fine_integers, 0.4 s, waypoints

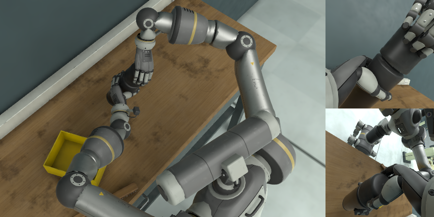R 659 -147 292, 39 16 -91, -83 48 -27, 65, tips 13 -1 105, 18 76 105, 3 77 105, -11 73 102, -23 73 92. L 706 -138 202, 17 -94 -30, -91 -3 -42, 67, tips 10 1 105, 18 -82 106, 3 -76 106, -11 -78 103, -24 -81 90. Camera 120 377 1288, 33 -40 -85, -75 -66 2
65924,-14667,29225,-14077,23128,-938,6538,1258,-116,10470,1811,7616,10534,315,7747,10512,-1073,7330,10249,-2321,7315,9162,70566,-13787,20195,13142,-17351,14244,6747,1047,84,10466,1779,-8247,10582,311,-7598,10589,-1114,-7801,10307,-2365,-8051,8959

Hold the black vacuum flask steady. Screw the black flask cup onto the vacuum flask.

65570,-14361,29129,-3328,26864,1729,5044,1398,3433,10215,1686,5528,10393,354,6542,10347,-1008,6719,10228,-2320,7320,9160,70614,-13774,20473,14386,-16105,15941,5215,1346,-3531,10265,1860,-7083,10791,323,-6384,10420,-1111,-7306,10299,-2377,-7872,9057
